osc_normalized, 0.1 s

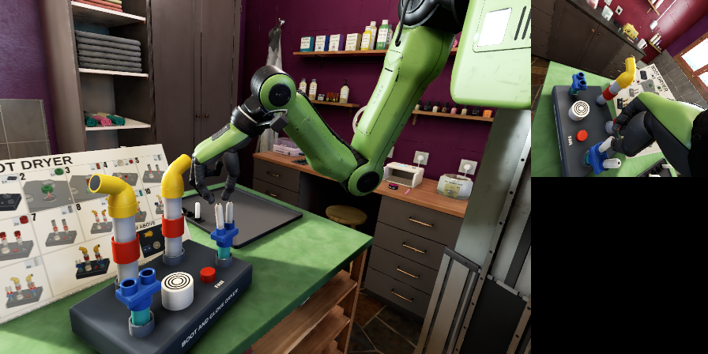R 432 -244 228, -10 -14 -99, 98 -17 -7, 11, tips 15 33 124, 24 59 125, 7 60 125, -10 40 66. Base. Camera 521 273 431, -32 -90 -30, -95 31 7

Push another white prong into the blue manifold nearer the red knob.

[0.000, 0.000, 0.000, 0.000, 0.000, 0.000, 0.91, 0.000, 0.009, 0.000, 0.000, -0.010, 0.000, 0.000, 0.000, 0.000, 0.000, 0.000, 0.000, 0.000, 0.000, 0.000]
